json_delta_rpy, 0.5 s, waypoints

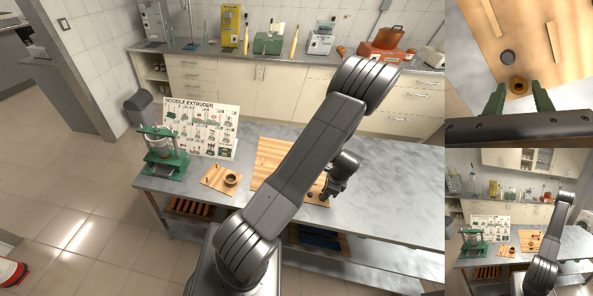R 429 -328 38, 0 0 -100, 96 -29 0, 42. Base. Head 13 45. Camera -89 17 762, 69 16 -71, 23 -97 0

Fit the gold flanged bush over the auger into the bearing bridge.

{"arm": {"position": {"x": 0.5, "y": 0.0, "z": -4.6}, "grip": 0.02}, "base": {"forward": -0.2, "left": -0.2, "turn_left": 0.0}}
